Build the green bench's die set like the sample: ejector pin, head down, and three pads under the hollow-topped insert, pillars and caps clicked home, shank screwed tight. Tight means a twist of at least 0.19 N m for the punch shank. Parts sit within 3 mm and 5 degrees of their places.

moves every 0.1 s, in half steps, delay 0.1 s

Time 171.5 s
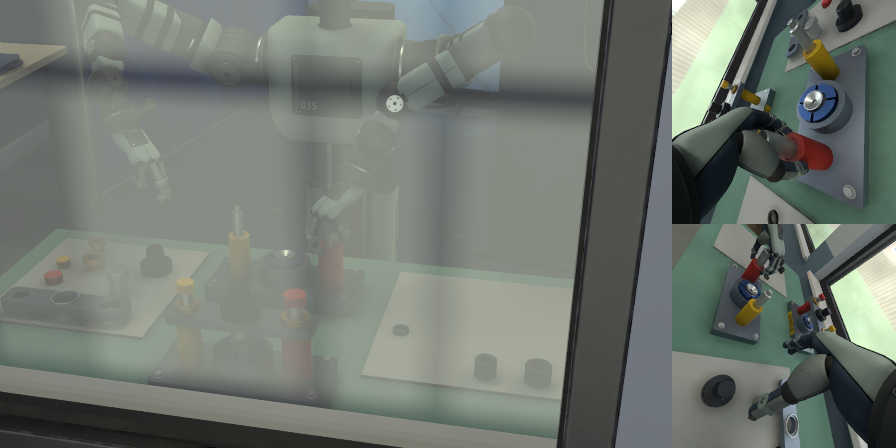C524 R416666655500600500564500423081t513489603i520589604m505590605r492534555e383596737 L498685635501600499580500560038t512489605i520438605m505438605r491464547e575597658

R475514476500516500500m500495500 L502496500i500499500m500499500
R468516469500522500500t500504500i500497500m500495500 L502492500
R463518462500530500500t500502500i501500500m500499500 L502482502t500501500i500499500m500499500
R461520460500534500500t500508501i500496500m500497500 L502468502i500498500m500499500
R461520462500534500500t500502500i500499500m500499500e500512470 L504448503t500504500i500495500m500495500
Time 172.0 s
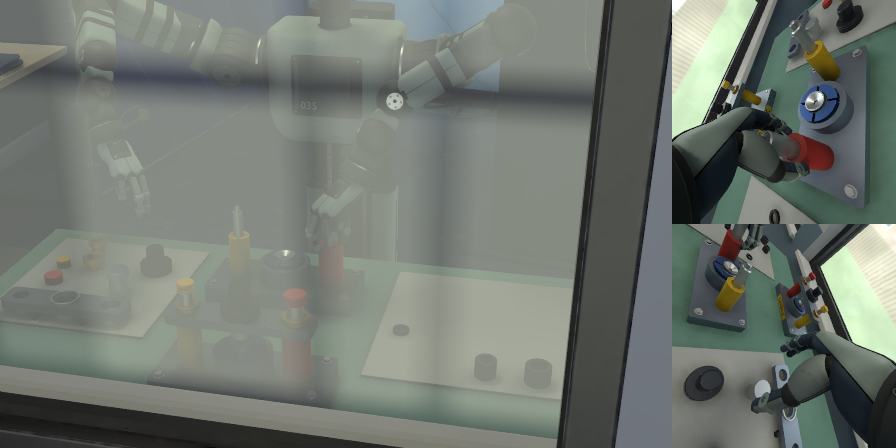C524 R407671646500600501547500412073t513496604i520581605m505583605r492534555e383597731 L498682635501600499580500560042t512491605i520437605m505436605r491464547e576594660

R461520464498534502500t500504500i500499500m500498500 L506432503t500506500i500491500m500490500r500501504
R462522466498536502500t500499500i500502500 L512418500500502500500t500504500i500492500r500502505
R466520467500536500500 L527414496500504500500t500501500r500502505
R466520467500534500500m500499500 L558436488500510500500r500501504
R467522465500534502500 L590466481500516500500r500500503e588528537
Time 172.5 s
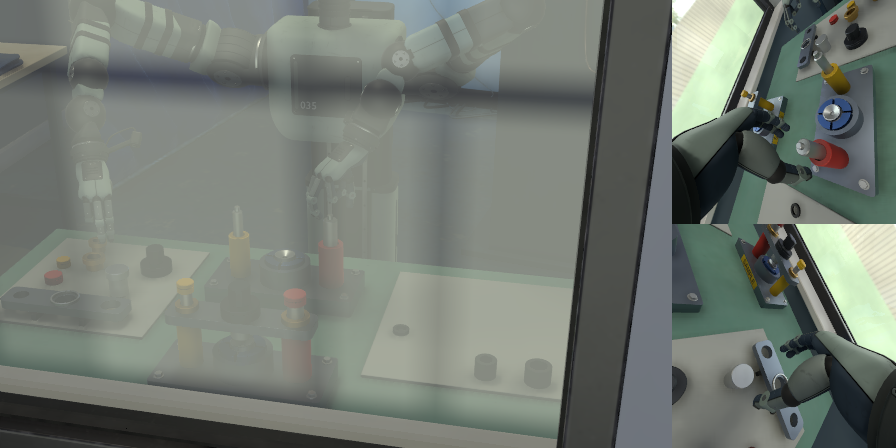C524 R398677637500600500520500402069t513499605i520580605m505581605r492534555e384599725 L501665635501600499581500559056t512496605i520427605m505427605r492466552e581587668

R467524463500536502500 L604488477502520500500
R465526463500536500500 L606500477502520500500
R461532464500532500500 L598508478500518500500
R460534466498530502500 L585514482500516500500
R466534471498522502500 L568518488500512500500
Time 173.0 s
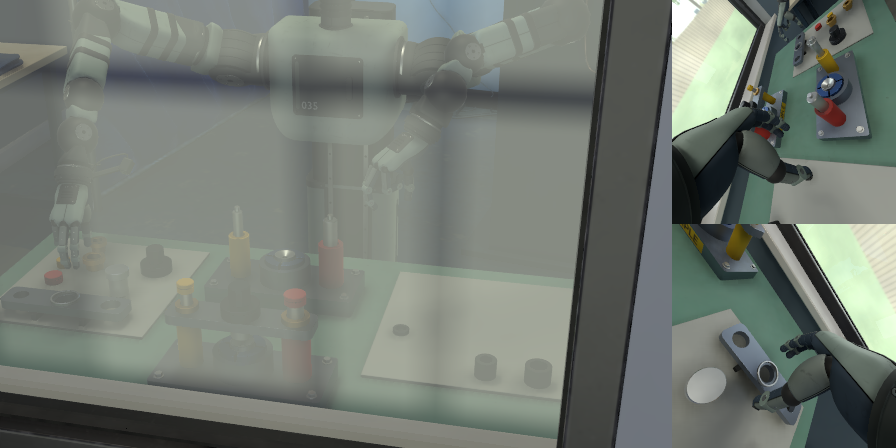C524 R387684627500600501488501401069t513498605i520580605m505581605r492534555e387602713 L526661629500600499590500544056t512495605i520427605m505427605r491466555e603597678

R473532478500514500500 L550522491500508500500
R484528488500506500500 L531520494
R493520495 L516516498
R498512502 L508512501
R499506504 L502506502
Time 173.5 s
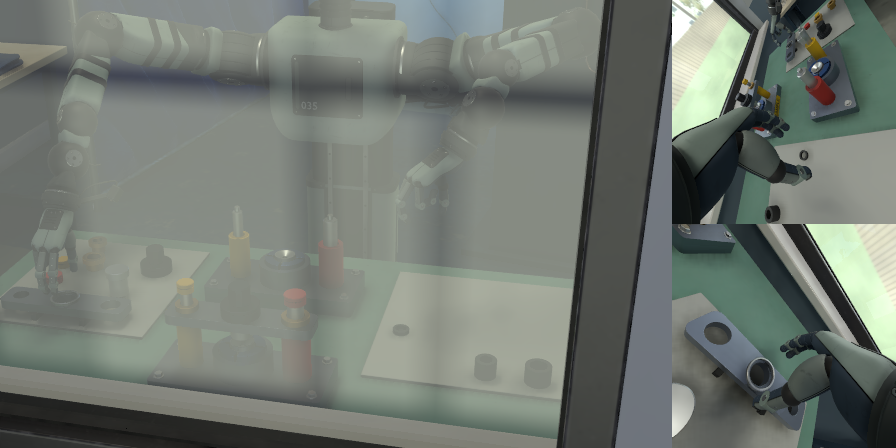C524 R381692621500600500476500403069t513498605i520580605m505581605r492534555e389608706 L538667626500600500592500538056t512495605i520427605m505427605r491466555e609603682

hold
hold
hold
hold
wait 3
R500512500498500500500
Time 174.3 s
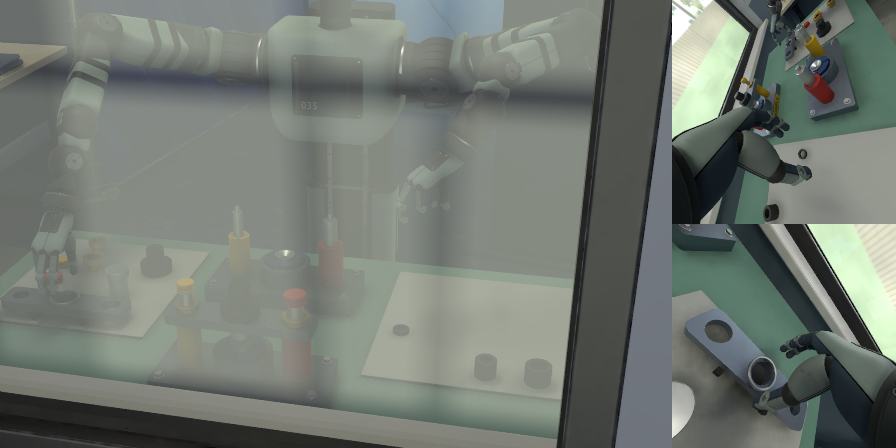C524 R381693621500600500476500403069t513498605i520580605m505581605r492534555e389608706 L538668626500600500592500539056t512495605i520427605m505427605r491466555e609603682

R500528500498500502500
R500534500498500502500
R500530500
R500524502
R500518502
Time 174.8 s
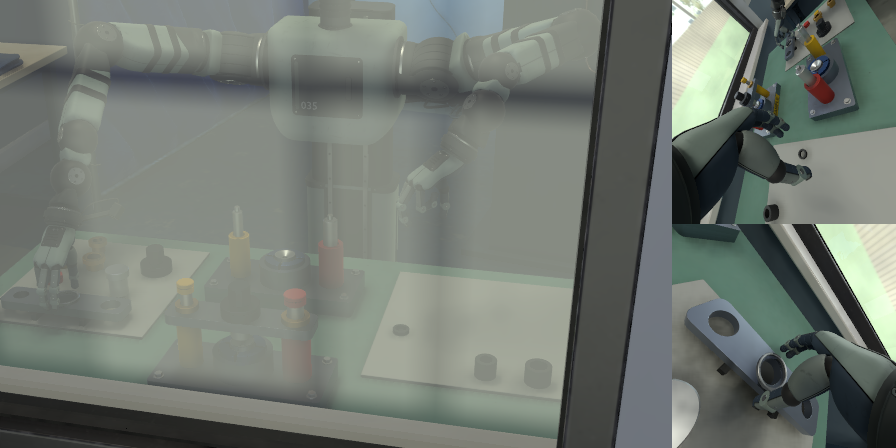C524 R381700620499600499476499403069t513498605i520580605m505581605r492534555e389612704 L538668626500600500592500539056t512495605i520427605m505427605r491466555e609603681

R500512502 L500498502
R500506502
R500502502
hold
hold
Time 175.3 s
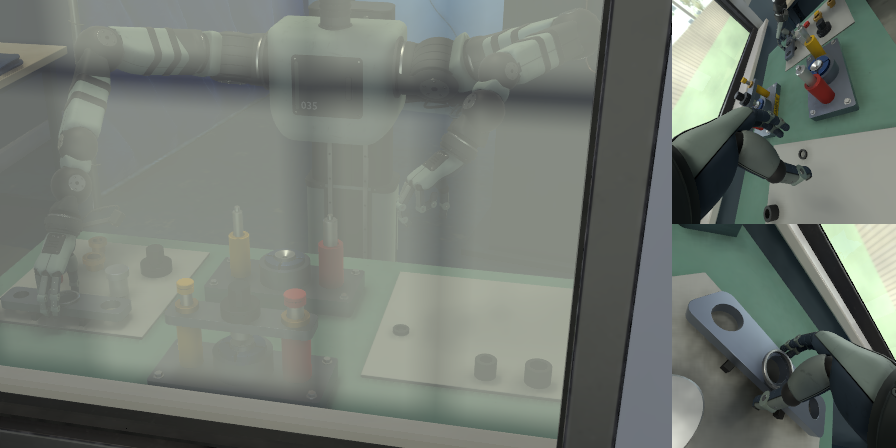C524 R381703620499600499476499403069t513498605i520580605m505581605r492534555e389614703 L538668626500600500592500538056t512495605i520427605m505427605r491466555e609603681

Ri500499500m500498500
Rt500504500i500495500m500495500
Rm500495500
Ri500495500m500495500
Rt500503500i500495500m500495500
Rt500503500i500495500m500495500
Rt500503500i500495500m500495500
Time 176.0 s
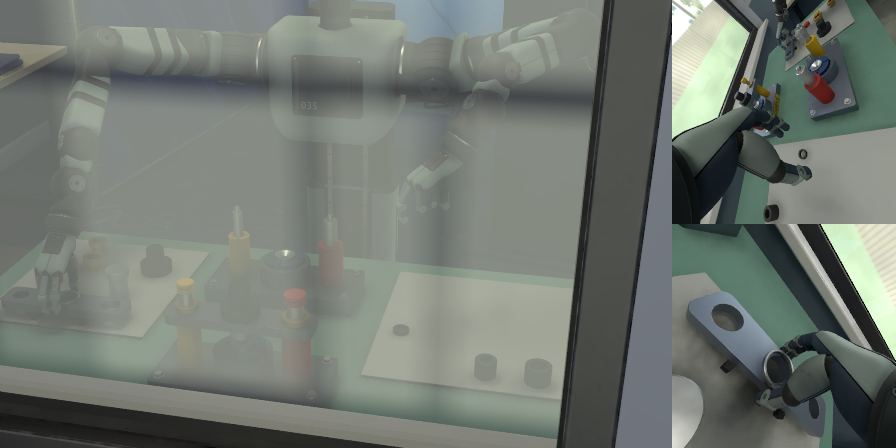C524 R381703620499600499476499403058t513503605i520574605m505574605r492534555e390614703 L538668626500600500592500539056t512495605i520427605m505427605r491466555e609603681

Rt500503500i500495500m500495500
Rt500503500i500501500m501500500
Rt500503500m500501500
Rt500505500i500497500m500496499
Rt501517498i499489499m499489498r500500498
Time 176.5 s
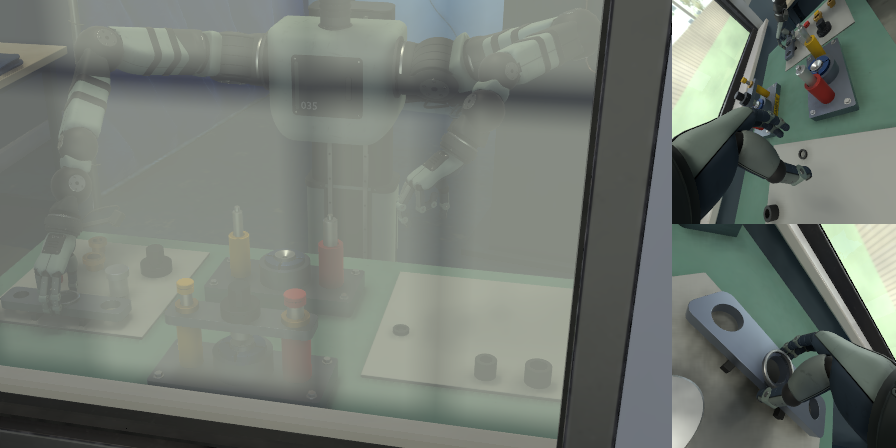C524 R381703620499600499476499403051t513507605i520571605m505571605r492534555e389614703 L538668626500600500592500539056t512495605i520427605m505427605r491466555e609603681

Rt502528495i499483498m500483496
Rt502530494i499483498m500483496r500500497
Rt502531493i499482497m500482495
Rr500500498
Rr500500498
Rr500500498
hold
Rt502531493r500501498
R501492504
R503484505
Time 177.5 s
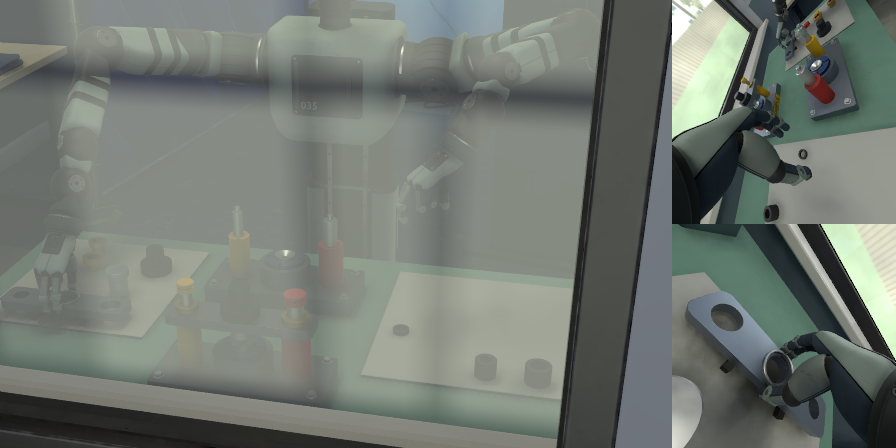C524 R381703620499600499476499403048t513509605i520569605m506569605r492535549e390614703 L538668626500600500592500538056t512495605i520427605m505427605r491466555e609603681

R508468503r500501498
R518450503e499480510
R540436504 L503498507
R561434513
R579426515
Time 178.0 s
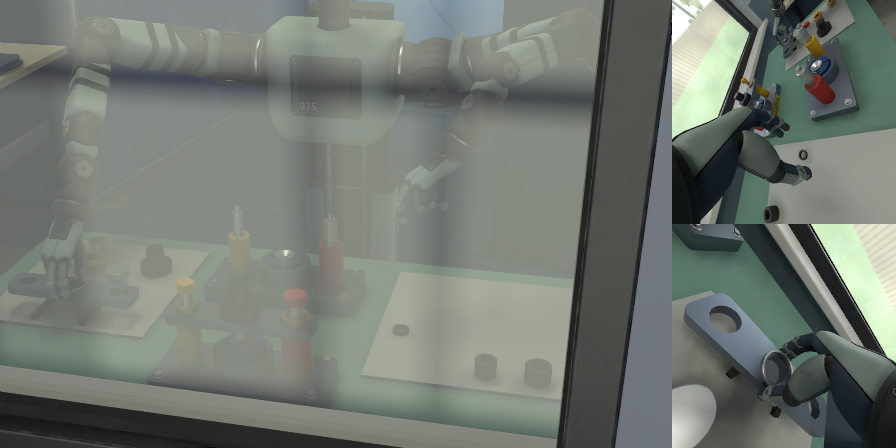C524 R388694622499600499476499403048t513508605i520569605m506569605r492536547e389607707 L538668626500600500592500538056t512495605i520427605m505427605r491466555e609603682

R587426517
R592432517
R592442519
R592444519
R592444521
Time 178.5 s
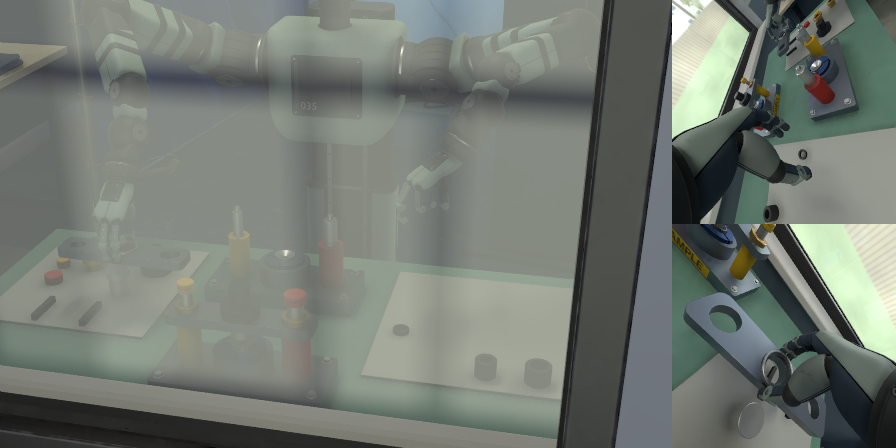C524 R410680626500600499476499403048t513508605i520569605m506569605r492536547e394597707 L538668626500600500592500538056t512495605i520427605m505427605r491466555e609603682

R594444522e539464483
R594446522e543466480
R594450522e551462481
R594452522e559460480
R596452522502498498500e563462483
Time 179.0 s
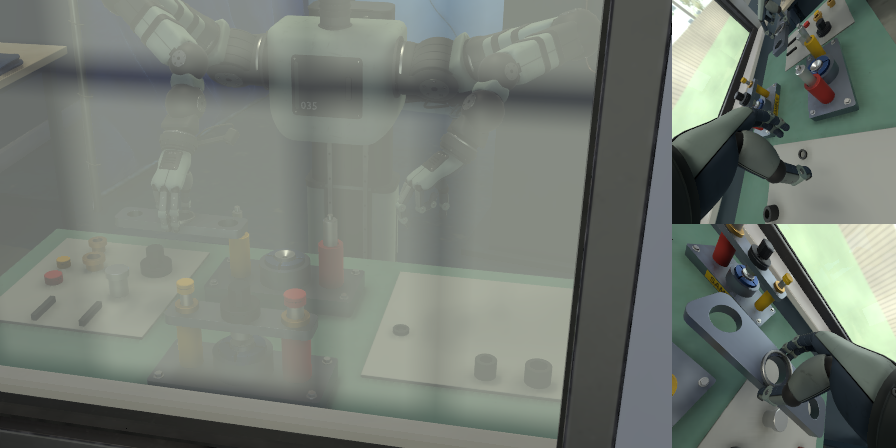C524 R435668631499600499476499403048t513508605i520568605m506569605r492536547e404586704 L538668626500600500592500538056t512495605i520427605m505427605r491466555e609603681

R596454522t503532492
R596458524
R594460524
R588466521
R580474520
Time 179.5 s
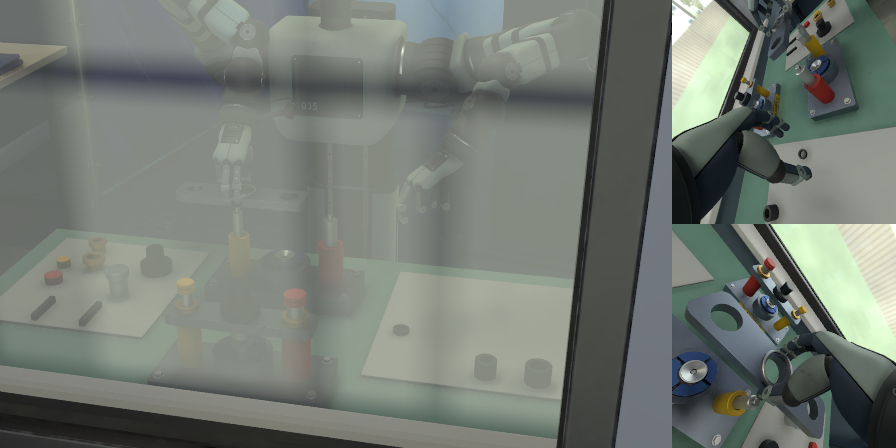C524 R463658637500600500477500403048t514508605i521569605m506569605r492536547e426575700 L538668626500600500592500538056t512495605i520427605m505427605r491466555e609603682

R566486518
R555494514
R533504511
R517514509
R505514505
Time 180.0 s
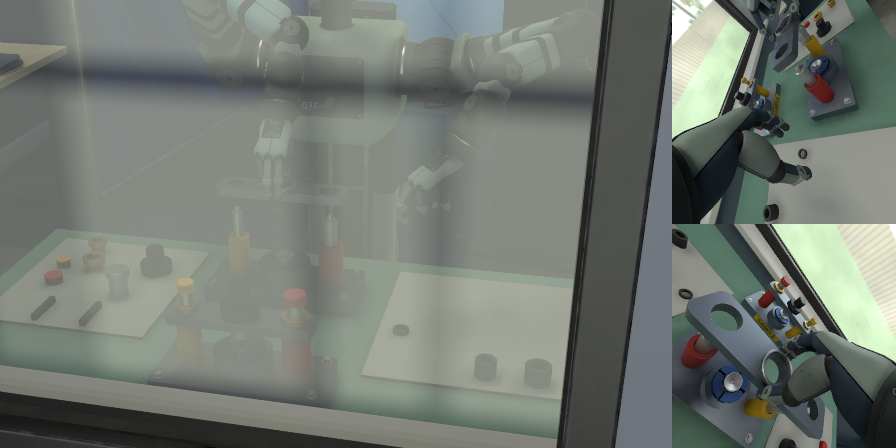C524 R476660640500600500476500403048t514508605i521569605m506569605r492536547e437574697 L538668626500600500592500539056t512495605i520427605m505427605r491466555e609603681

R499506504
R497500504
hold
R499494504
hold
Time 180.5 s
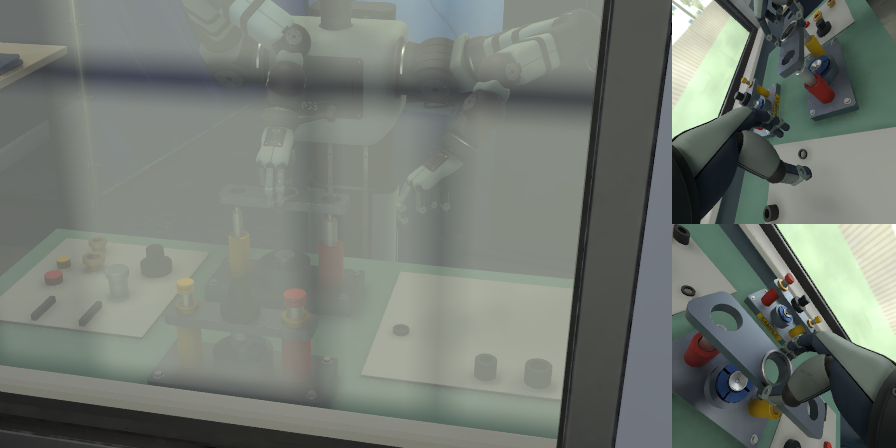C524 R476663640500600500476500403048t514508605i520569605m506568605r492536547e438575696 L538668626500600500592500538056t512495605i520427605m505427605r491466555e609603681

hold
R497490504
Re497506493
hold
R497492504
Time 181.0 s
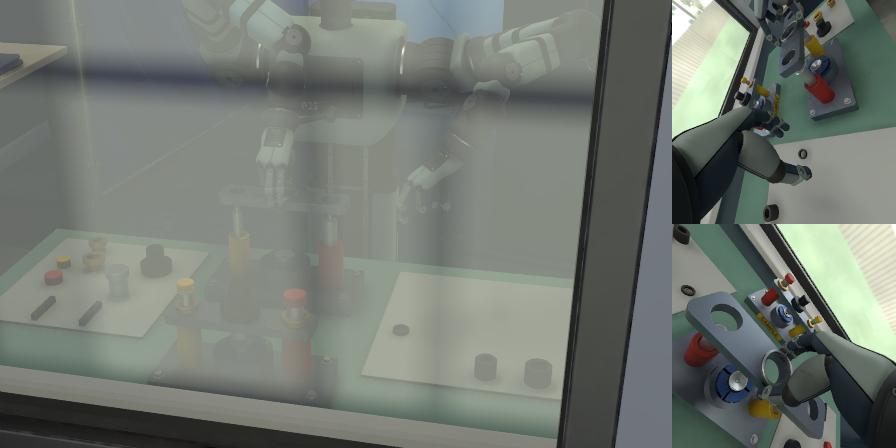C524 R476663640500600500476500403048t514508605i520569605m506568605r492536547e438576696 L538668626500600500592500539056t512495605i520427605m505427605r491466555e609603681

R495494503
R493500503
R495508503
R497516504t501532493m499483496
R499522504
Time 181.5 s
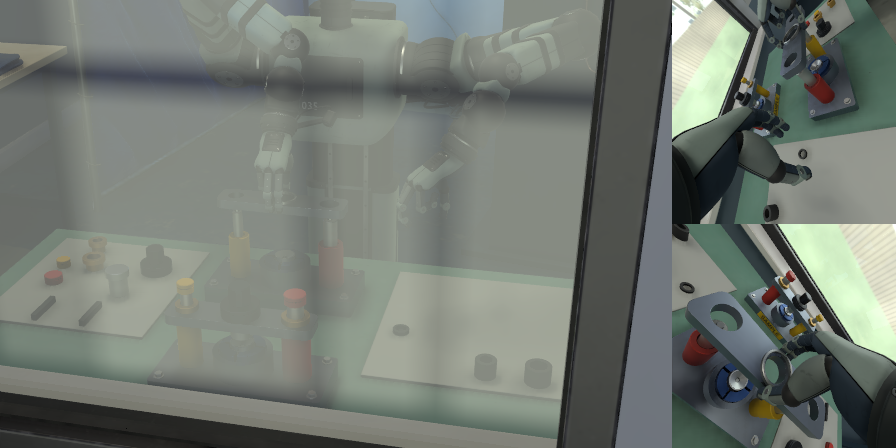C524 R475666640500600500476500403048t514508605i520569605m506568605r492536547e437577695 L538668626500600500592500539056t512495605i520427605m505427605r491466555e609603681

R501526504
R501530504
R499528504
R497522504
R497516504
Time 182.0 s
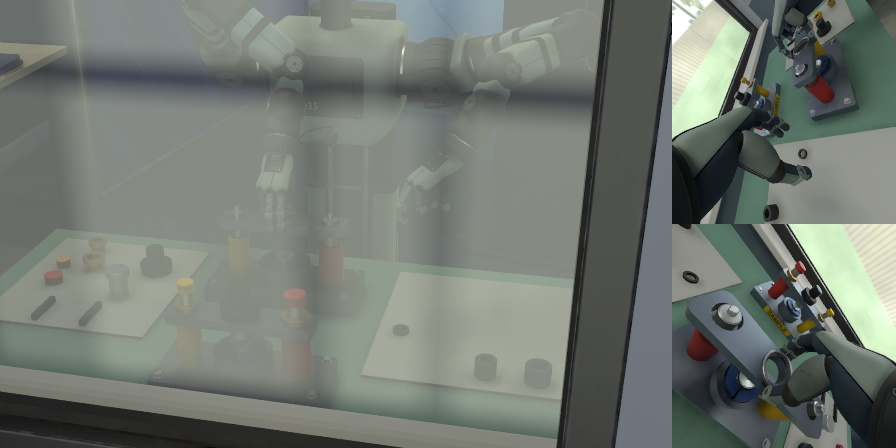C524 R476676640500600500476500403048t514508605i520568605m506568606r492536547e440582689 L538668626500600500592500539056t512495605i520427605m505427605r491466555e609603681

R499508504
R499500504
hold
hold
R499492504
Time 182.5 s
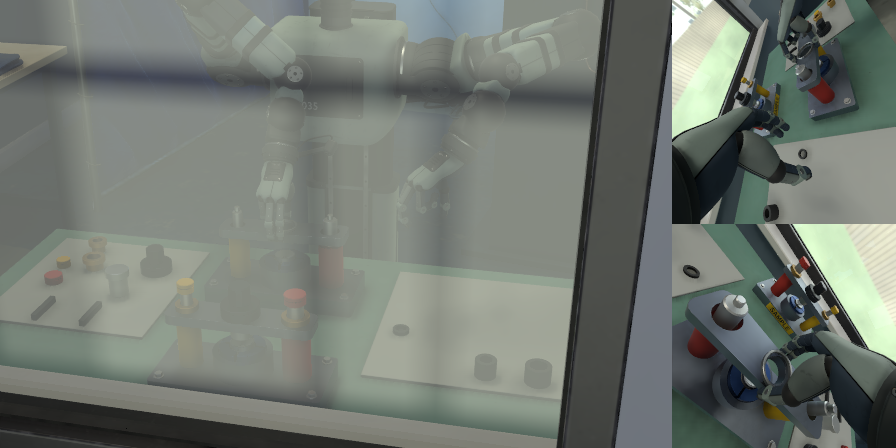C524 R476679640500600500476500403048t514508605i520568605m506568606r492536547e440584688 L538668626500600500592500538056t512495605i520427605m505427605r491466555e609603681

hold
hold
hold
Rt500532492
hold
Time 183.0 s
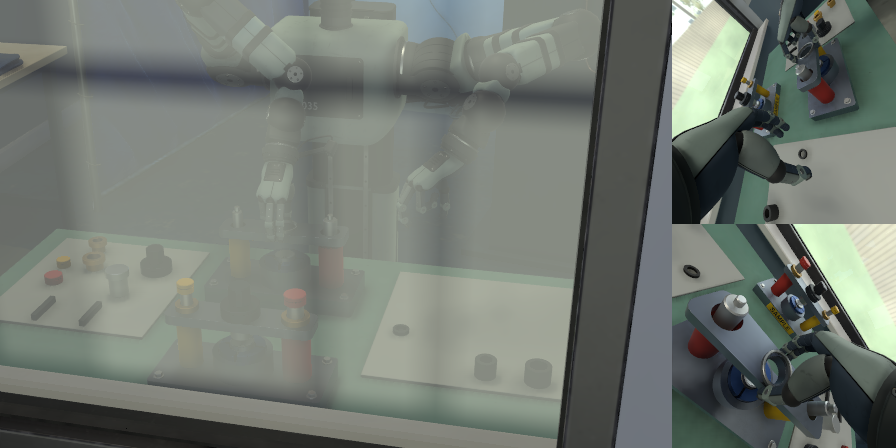C524 R476679640500600500476500403048t514508605i520568605m506568606r492536547e441584688 L538668626500600500592500539056t512495605i520427605m505427605r491466555e609603681

R497490506
hold
hold
hold
R500492502498502502500
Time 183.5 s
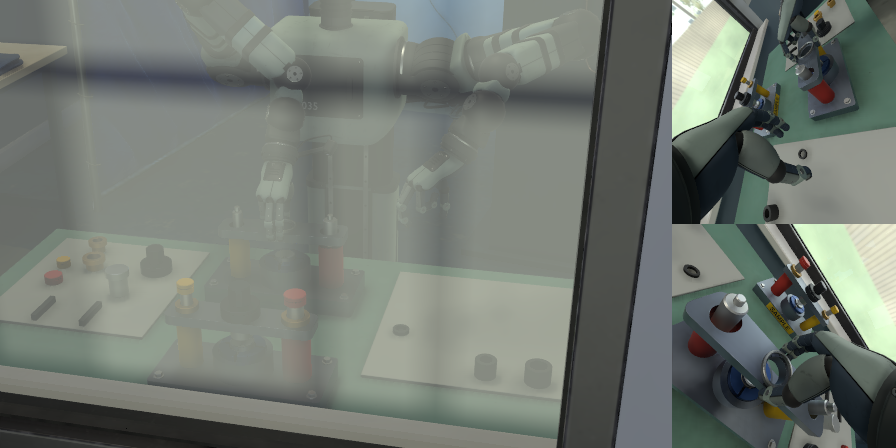C524 R475679640500600500476500403048t512508605i520568605m506569606r492536547e440584688 L538668626500600500592500538056t512495605i520427605m505427605r491466555e609603681

hold
R500494502500502502500
hold
R499496504t503532492i499484497m499483495
R499498504
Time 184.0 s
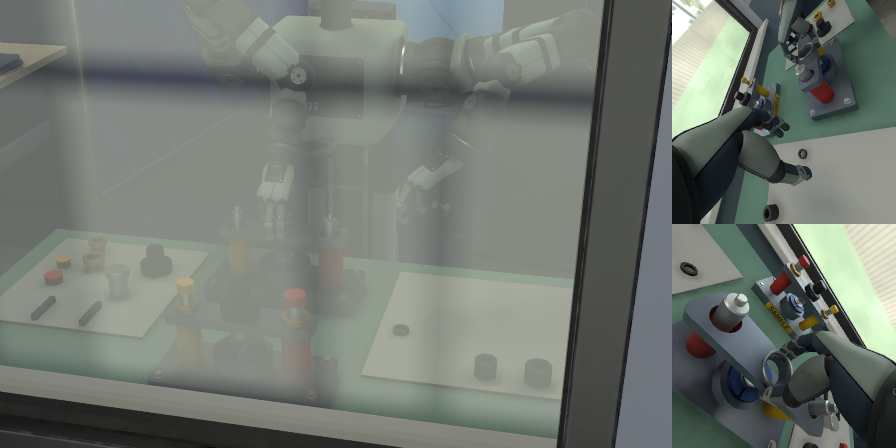C524 R476679640499600500475499403048t512508605i520568605m506569606r492536547e442584687 L538668626500600500592500539056t512495605i520427605m505427605r491466555e609603681

R499498504
R497496504e495510493
R497498504e495510493
Re499508496
hold
